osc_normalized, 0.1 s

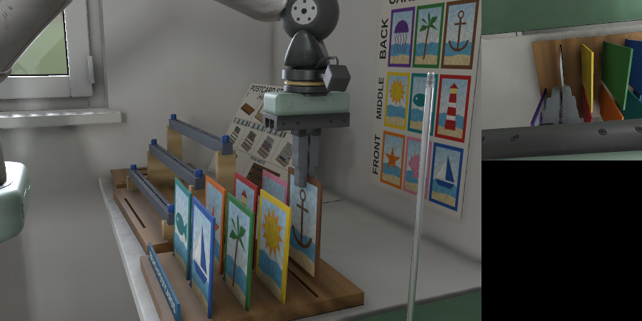R 538 -407 179, 0 0 -100, -100 0 0, 2. Base. Camera 226 -974 348, 35 91 -22, 93 -35 0

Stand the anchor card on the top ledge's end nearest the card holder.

[-0.027, 0.038, 0.137, -0.006, 0.002, 0.007, 1.00, 0.000, 0.000, 0.000]
